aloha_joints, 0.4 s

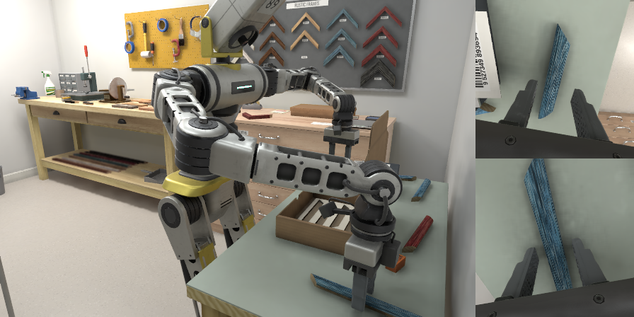R joints 74 39 -85 66 81 -81 30, 546 -278 20, 0 0 -100, 3 100 0, 44. L joints 86 87 -102 131 79 -78 130, 296 336 59, 0 0 -100, -100 9 0, 44. Torso joints 447. Base. Camera 646 -805 417, -55 79 -29, 82 57 -1
[1.494, 1.522, -1.786, 2.280, 1.375, -1.357, 2.260, 0.40, 1.299, 0.676, -1.479, 1.159, 1.409, -1.416, 0.519, 0.40, 0.447, 0.000, 0.000, 0.000]

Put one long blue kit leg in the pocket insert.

[1.494, 1.521, -1.786, 2.280, 1.375, -1.357, 2.260, 0.40, 1.298, 0.676, -1.479, 1.157, 1.409, -1.416, 0.517, 0.30, 0.447, 0.000, 0.000, 0.000]
